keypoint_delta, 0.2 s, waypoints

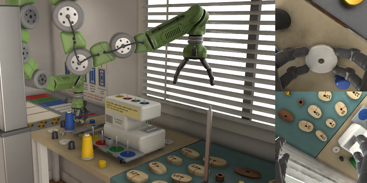R 227 241 1283, 0 100 0, -98 0 18, 126, tips 18 -74 147, 18 74 147, -18 74 147, -18 -74 147. L -338 593 1810, 0 100 0, 29 0 96, 42, tips 18 30 132, 18 -29 132, -18 -29 133, -18 29 132. Base. Camera 606, 0 22 98, 100 -1 0

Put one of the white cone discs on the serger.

R500500499499500501499500501 L508471497497501486503501515t500497499i500504499m500505498r500495499 B500500500
